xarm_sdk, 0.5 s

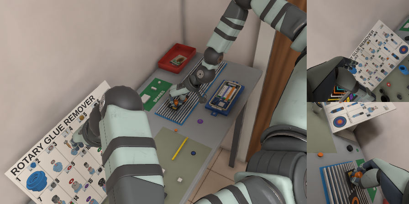R 518 -155 48, 13 -3 -99, 90 42 10, 0, tips 13 33 104, 19 47 105, 5 41 104, -8 36 47. L 468 294 331, 0 0 -100, -100 0 0, 81, tips 13 10 103, 18 -89 104, 3 -89 105, -11 -90 102. Base. Camera 90 513 879, 45 -54 -71, -83 -54 -11
right.set_servo_cartesian([518.1, -155.1, 48.2, 174.0, 4.7, 114.4])
right.set_gripper_position(0)
right.move_thumb(12.7, 33.2, 104.2)
right.move_index(19.4, 46.7, 105.4)
right.move_middle(4.7, 40.5, 104.0)
right.move_ring(-8.4, 36.0, 46.8)
left.set_servo_cartesian([468.2, 293.6, 330.6, 179.9, 0.0, -90.0])
left.set_gripper_position(850)
left.move_thumb(12.6, 10.3, 103.3)
left.move_index(17.7, -89.0, 104.3)
left.move_middle(3.4, -89.5, 105.3)
left.move_ring(-10.6, -90.1, 102.1)
base.move(0.0, 0.0, 0.0)

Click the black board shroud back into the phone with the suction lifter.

right.set_servo_cartesian([452.5, -201.2, 60.7, 174.1, 4.7, 113.5])
right.move_thumb(15.6, 42.3, 101.2)
right.move_index(18.4, 39.6, 103.3)
right.move_middle(4.6, 38.6, 103.0)
right.move_ring(-8.3, 36.0, 46.7)
left.set_servo_cartesian([467.6, 293.4, 330.8, 179.9, 0.0, -90.0])
base.move(0.0, 0.1, 0.0)
